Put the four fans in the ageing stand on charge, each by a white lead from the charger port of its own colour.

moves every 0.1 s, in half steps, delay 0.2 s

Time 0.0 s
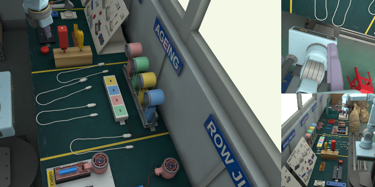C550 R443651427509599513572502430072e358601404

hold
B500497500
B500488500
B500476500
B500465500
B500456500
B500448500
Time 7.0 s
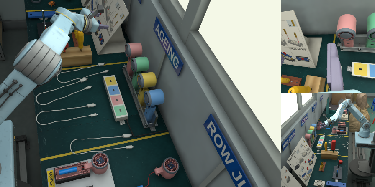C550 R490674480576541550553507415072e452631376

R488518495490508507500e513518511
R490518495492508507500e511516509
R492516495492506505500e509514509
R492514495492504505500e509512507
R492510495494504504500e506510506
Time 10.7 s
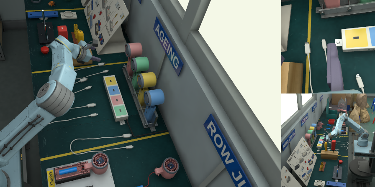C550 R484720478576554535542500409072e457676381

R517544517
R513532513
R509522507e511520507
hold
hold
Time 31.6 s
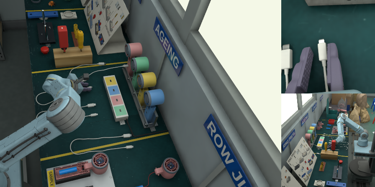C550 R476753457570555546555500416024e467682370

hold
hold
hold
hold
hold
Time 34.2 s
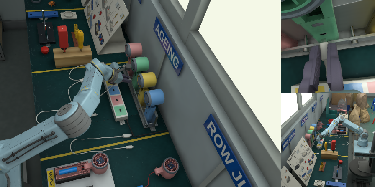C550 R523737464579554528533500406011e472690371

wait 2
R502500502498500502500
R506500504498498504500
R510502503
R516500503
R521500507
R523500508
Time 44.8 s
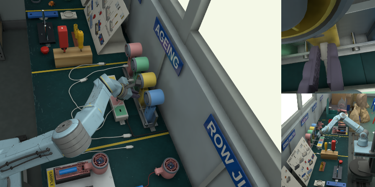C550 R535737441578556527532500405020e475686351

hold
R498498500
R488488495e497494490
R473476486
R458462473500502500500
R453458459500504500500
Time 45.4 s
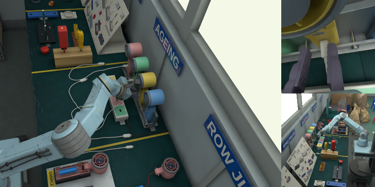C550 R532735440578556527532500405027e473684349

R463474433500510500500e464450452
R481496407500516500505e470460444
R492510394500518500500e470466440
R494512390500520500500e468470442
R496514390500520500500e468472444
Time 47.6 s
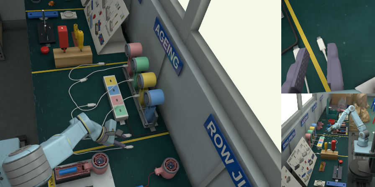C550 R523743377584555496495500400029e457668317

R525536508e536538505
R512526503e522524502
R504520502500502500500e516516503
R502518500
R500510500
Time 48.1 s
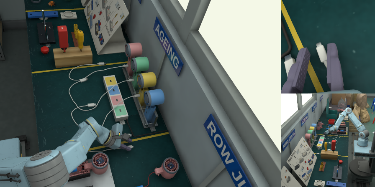C550 R529752379584555495494500400029e465676319

hold
hold
R500500500500498500472
hold
R500500500500500500500
hold
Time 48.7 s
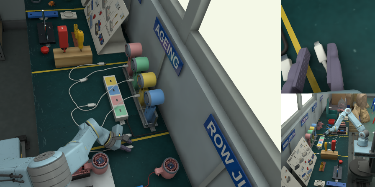C550 R529753379584554495495500400022e466677318

hold
hold
hold
hold
R500478500
R500454502
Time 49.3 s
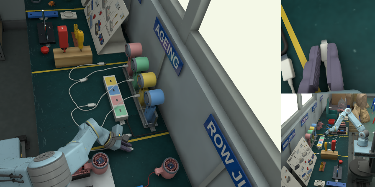C550 R529753379584554495494500400011e466677319

R499436514500496500500e468464498
R498436528500490500500e472470500
R496452556500480500500e488488507
R496474585500470500500e509508515
R495488599500466500500e524520520
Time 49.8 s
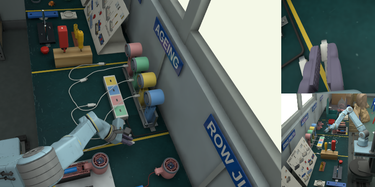C550 R529739384584554500500500400011e460670319

R495490599500464498500e528524522
R505492590500468500500e530526522
R515496573502476500500e530530522
R532500552502486500500e530532520
R547502535500492500500e527532518
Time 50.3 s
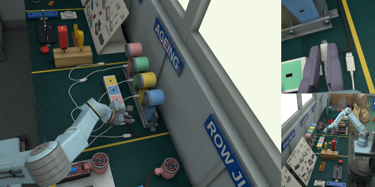C550 R529736409580555524529499404011e467676326

R546504521e523526516
R535504511e517520511
R519502507
R506500502
hold
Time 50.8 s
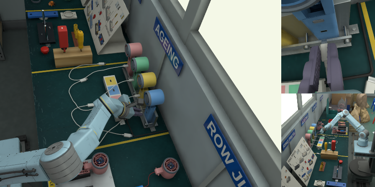C550 R539737416579555529534500406011e472683329

hold
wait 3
R504500500500500502500
R508502501502500504500
R512502503
R514500505
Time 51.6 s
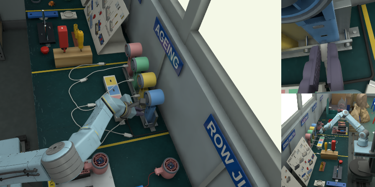C550 R540737417578556529534501406011e473683329

R519500507
R525500508
R523500506
hold
hold
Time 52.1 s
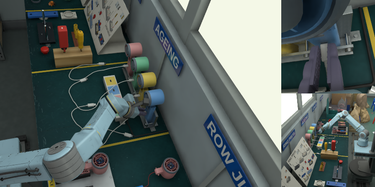C550 R543737417578555529534501406012e474684331

hold
R506504502
R500504500
R498504498
hold
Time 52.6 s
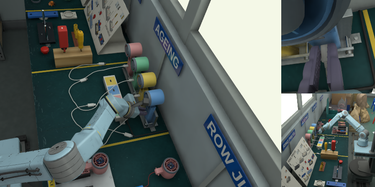C550 R543737418578555529534501406011e473684331

hold
R500504500498500502510
R502504500498500502515
hold
hold
hold
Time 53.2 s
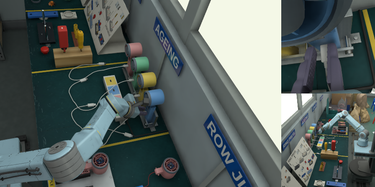C550 R543737417578555529534501406027e473684331

R500502500
R489492493e493492490
R473478486e483478483
R451462484e464456481
R433458485500500502500e453442483
R414474496498500504500e452444496
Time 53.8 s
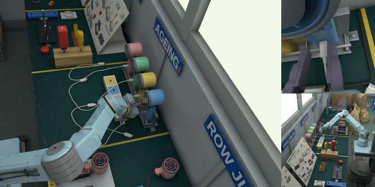C550 R539734415578556529534501406027e469679328

R402496509498502504504e457452511
R397508520496502504500e462458523
R395512522496502506500e462460531
R393514522496502506500e460460535
R395514520496502506500e461462537
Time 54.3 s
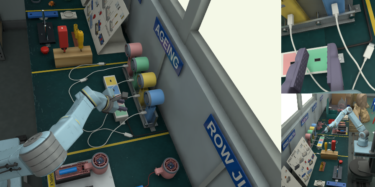C550 R514730417576558528533501406031e457666331

R393514520e459464541
R397516520498502506500e459468543
R403516519496502506500e463474545
R415518516496500504500e469482542
R444526508e488494533
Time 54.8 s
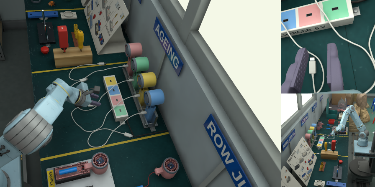C550 R486734422574563525532500405031e447657342

R476530502500500502500e508506522
R494522500e511508511
Re504504504
hold
hold
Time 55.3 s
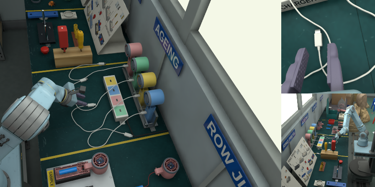C550 R475739424573564525532500405031e446657347

hold
R511516509500504500497
R522532520500508500500
R528544528498508502500e543540543
R526542528500508500500e543544541
R519536519500506500500e532534532
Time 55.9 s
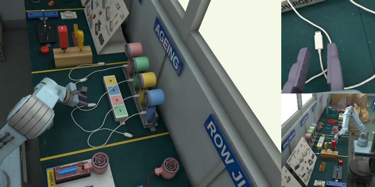C550 R478744427574564522528500404028e452662354

R509526509
R504520504
R502520502
hold
hold
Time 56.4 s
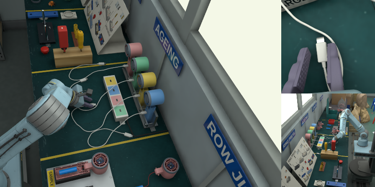C550 R482752430574564519525500403028e458668359

R500502500
R500502500500502500473
R500500500
R500500500500500500500
hold
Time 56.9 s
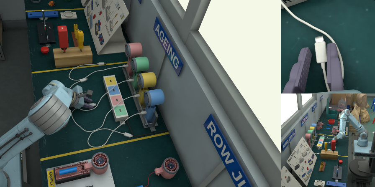C550 R482753431574564519524500403017e458668360

hold
hold
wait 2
R498476498
R496450500498498500500e474472476
R494430504492490499500e466466470
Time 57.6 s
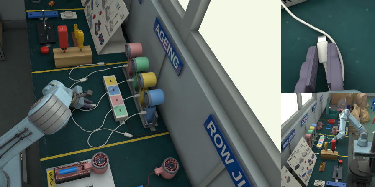C550 R482753430574564519525500403015e456667359

R497426510482482495500e470468472
R495436520463466493500e491488483
R498458530449452490500e508506495
R500470534443444488500e512512505
R501474536441442486500e515514511
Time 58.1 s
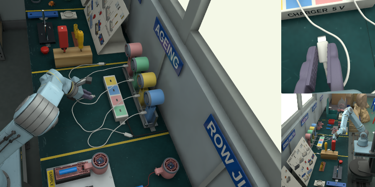C550 R481736434573566520543479412015e452662353

R503478538439440486500e521520516
R505484540439440486500e525526518
R507488542439436484500e528530522
R511496541439436484500e530536526
R511498543439434484500e532540528
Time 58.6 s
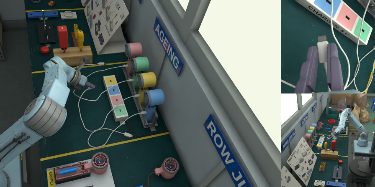C550 R482730444570569521572436471015e458668358

R513500543439434484500e530542530
R513500543439432484500e529544534
R515502541439432484500e526544532
R517506537439432482500e524546532
R518508533443432484500e524546528
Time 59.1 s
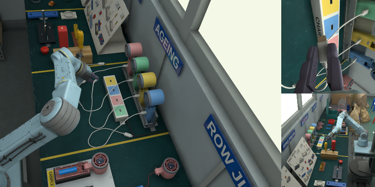C550 R485729456566572522553435554015e466679366

R520510531443432484500e524546526
R524514528445434484500e522548526
R524516528445432484500e520548527
R524518522453442485500e516544521
R521520517465456491500e513538517
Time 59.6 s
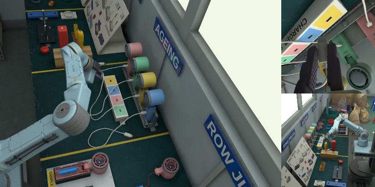C550 R490732465562575521496476597015e472693374

R519524513479474493500e511532513
R519526509492490497500
R512522505
R506510502500500500500
hold
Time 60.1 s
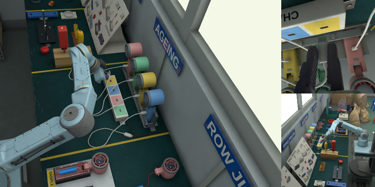C550 R496738469561576521468500595015e475700377

hold
hold
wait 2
R498510500498500498500
R498520500496500496500
R500516502
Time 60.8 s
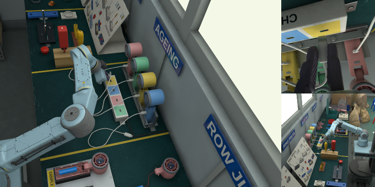C550 R496740469561576521468500595015e475701377

R504506504
R510500505
R513500507
R511500507
R508500505
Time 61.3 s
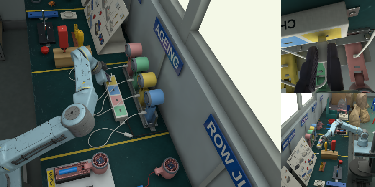C550 R498742470562576520468502595015e475702378

hold
hold
hold
R502508498e504508502
R502514498500502500500e506514500
R500522500
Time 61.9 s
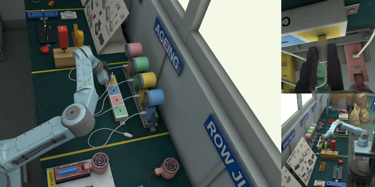C550 R499742470562576520468502595015e475703379

R500530500
R500528500
R502528500498500504500
hold
hold
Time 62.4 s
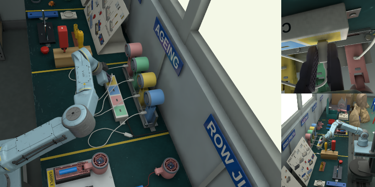C550 R499744470564574520468502595015e476705379

R502510500
R502502500
R502500498
hold
hold
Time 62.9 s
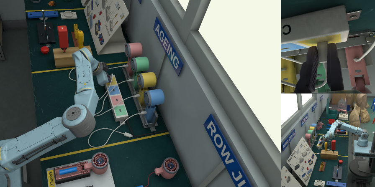C550 R499744470563575520468502595015e476704379

R500500500500500500510
R500502500500500500515
hold
R502502498
hold
R500498498
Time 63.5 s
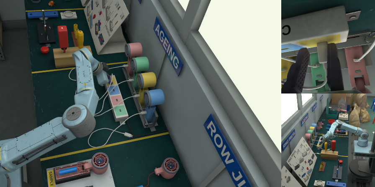C550 R499744471563575520468502595030e476704379

R490486497
R474470496e490476499
R455448491502502500500e484460495
R447440488506506504500e477446490
R453446485523524508500e477444484
R463462487541542517503e482454479
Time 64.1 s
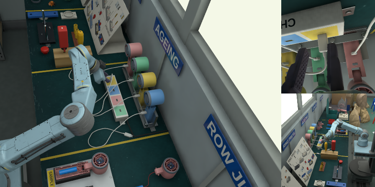C550 R492736469563575520469500595030e472696378

R471472488556556522500e486460475
R475476490562562524500e486462473
R477482490564564525500e486464473
R475486490564564527500e488466473
R475492490566564531500e488470473
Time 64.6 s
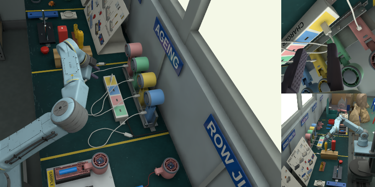C550 R483727466561575527517455587033e468684371

R473498490565562533500e490474471
R473502488563560536500e488472471
R473506488563558536500e462444473
R473510488561556536500e430420479
R473512490559554536500e413416488
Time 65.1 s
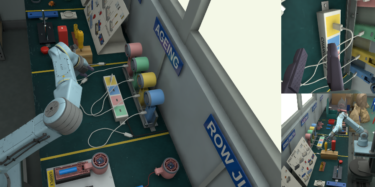C550 R476726463558572538570432522033e462674364

R477518492555550536500e414430498
R481522493551544536500e426446503
R483522493547540537500e458472501
R485524493545538535500e492492497
R487530493545536535500e512506495
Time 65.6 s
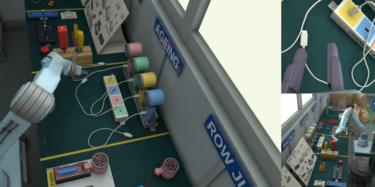C550 R470730460555568549582465456033e443657363

R490532497534528528500e514510501
R494532498517516515500e513512509
R496526500506506506500e511510511
hold
R500502500
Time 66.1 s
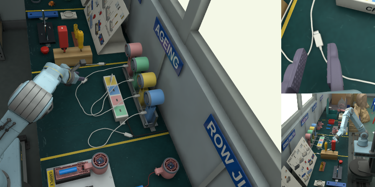C550 R467739459553565555573500431033e446660364

R500500500
hold
hold
R505516514500498500492
R512532529
R515542539
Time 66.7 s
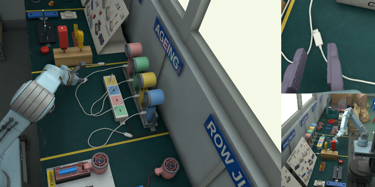C550 R468741460552564556573500432032e447661365

R511538537
R508534527
R505526514500498500500
R502518504
R500518502
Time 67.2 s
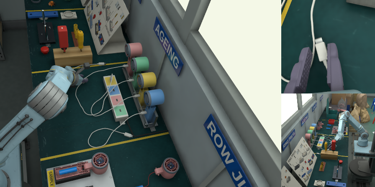C550 R470750468552565556573500432025e454670374

hold
hold
hold
R502502500500500500475
hold
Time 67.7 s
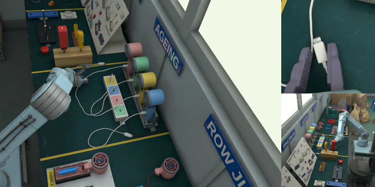C550 R470753468552565556574500432025e455671375

R500500500
hold
hold
hold
hold
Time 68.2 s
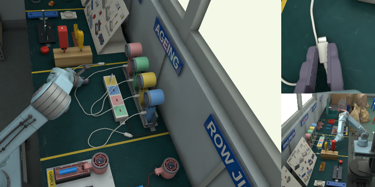C550 R470753468552564556574500432015e455671375

hold
R500476498e493488490
R498450496498500498500e478472480
R499430490491494493500e460454473
R507428479483486485500e451448465
R515440465470476476500e455454463
R523460456460468469500e465464466
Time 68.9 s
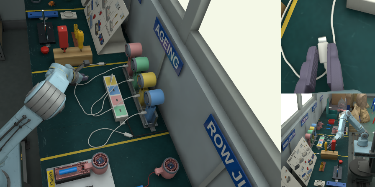C550 R471741466552565555576494435015e448663369

R529472452453464465500e476472468
R532478448451460463500e491484465
R532482450449458464500e499490464
R534486449449458466500e502492466
R537490451450456470500e502496468
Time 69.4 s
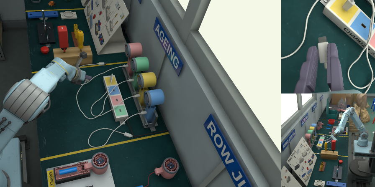C550 R478732454557569545582450473015e442656359

R541496451448454472500e506498466
R541498451446452472500e512502467
R540498449446450472500e514504467
R543500451444446472500e518508467
R541504455444444472500e522512470
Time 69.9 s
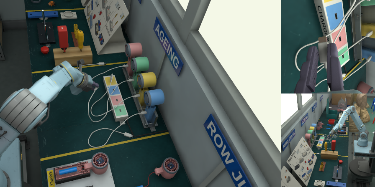C550 R488730440559573535563431537015e445656349

R543506459444444472500e524514472
R542508465442442474500e528518476
R540512471440440476500e533524480
R538516475440438478500e535528483
R537518479442440480500e535528485
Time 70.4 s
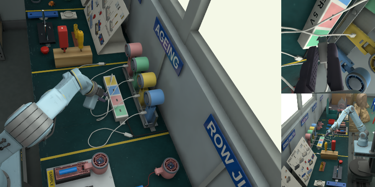C550 R499731428561575526512458590015e452660342

R533520486455454485500e533528492
R528522494471470490500
R524526500486484495500
R518526505
R508516503
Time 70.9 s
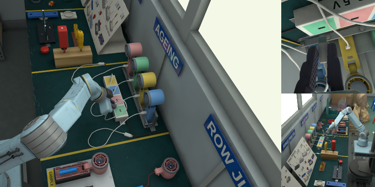C550 R508737424561577521469499595015e460668340

hold
hold
hold
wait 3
R498508500498502498500
R498516500498502496500
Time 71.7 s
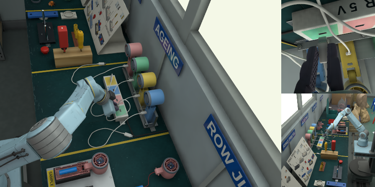C550 R510739425561577521468500595015e462669341

R500514502
R506506502500502498500
R512502503
R516500503500500500500
R516500501
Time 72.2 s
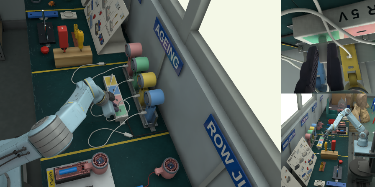C550 R511742425563576519469502595015e462670343

R512500501
hold
hold
hold
hold
